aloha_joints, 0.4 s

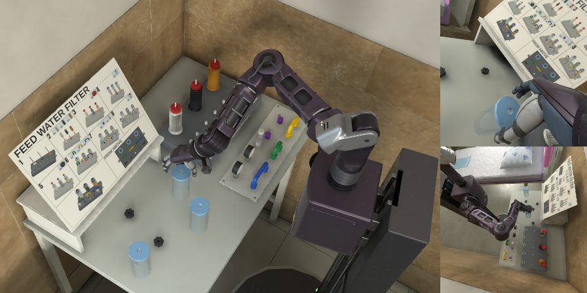R joints 94 43 -118 119 39 -59 88, 489 -106 126, 0 0 -100, 99 13 0, 74, tips 13 -4 104, 20 83 105, 5 83 105, -8 34 56, -18 33 50. Torso joints 682. Base. Camera 164 738 1475, 14 -58 -80, -94 -33 7
[1.638, 0.758, -2.056, 2.074, 0.677, -1.031, 1.544, 0.92, 0.013, -0.004, 0.104, 0.020, 0.083, 0.105, 0.005, 0.083, 0.105, -0.008, 0.034, 0.056, -0.018, 0.033, 0.050, 0.682, 0.000, 0.000, 0.000]

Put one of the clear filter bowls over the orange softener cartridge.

[1.624, 0.745, -2.087, 2.059, 0.636, -1.011, 1.578, 0.92, 0.013, -0.004, 0.104, 0.020, 0.083, 0.105, 0.005, 0.083, 0.105, -0.008, 0.034, 0.056, -0.018, 0.033, 0.050, 0.680, 0.000, 0.000, 0.000]
